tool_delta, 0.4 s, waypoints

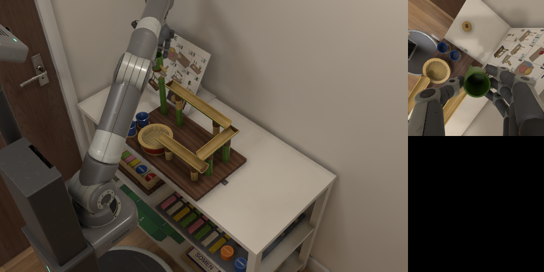R -197 1046 1476, -13 98 12, 23 -8 97, 50, tips 0 -36 176, 30 29 178, 0 37 179, -30 30 178. Base. Camera 1371, 0 71 70, 100 0 0

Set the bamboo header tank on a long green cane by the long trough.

R482492511503501489485t500506499i500500500m500492499r500501500 B501500500
